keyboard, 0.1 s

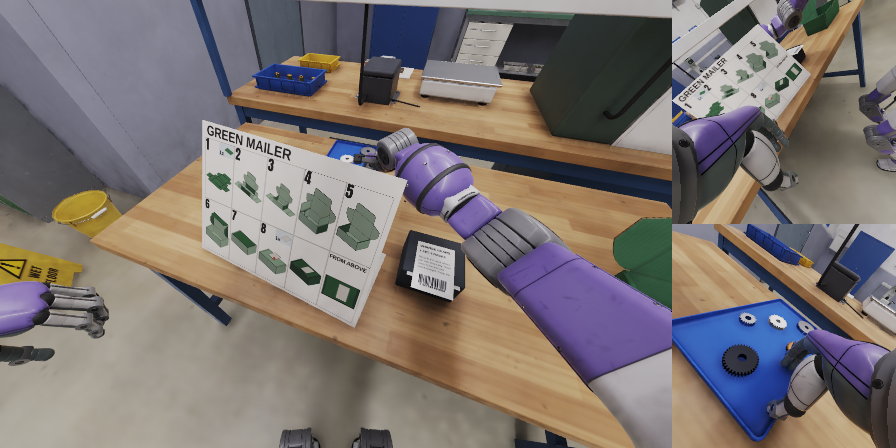R 98 458 547, -11 99 2, 0 -2 100, 60, tips 16 11 124, 21 84 125, 5 87 125, -12 85 122. L -371 343 76, 0 100 0, -82 0 -57, 42, tips 15 -18 124, 21 -75 125, 4 -75 126, -13 -76 122. Base. Head 0 50. Camera 477, 0 77 64, 100 0 0

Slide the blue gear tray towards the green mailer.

R> d9 s7 z2 thumb -1 0 0 middle 0 -1 0
